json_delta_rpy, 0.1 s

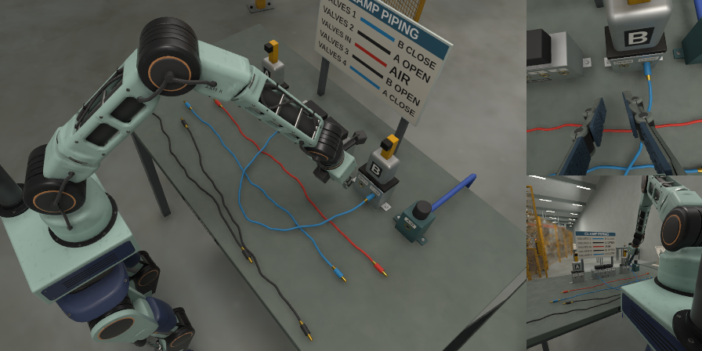R 620 -224 129, 43 7 -90, 16 -99 0, 30. Base. Camera 79 -606 1008, 35 47 -81, 80 -59 0

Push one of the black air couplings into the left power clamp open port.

{"arm": {"position": {"x": -9.5, "y": 22.3, "z": -1.4}, "rotation": {"roll": 0.0, "pitch": 0.0, "yaw": 3.1}}}
